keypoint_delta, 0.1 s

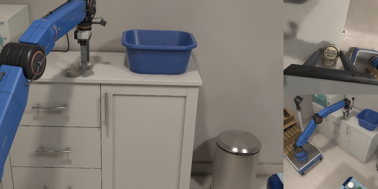R -243 587 1706, 0 100 0, 0 0 -100, 78. Camera 640, 1 39 92, 100 -3 0

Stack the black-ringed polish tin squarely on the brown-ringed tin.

R466500501500500487500500512
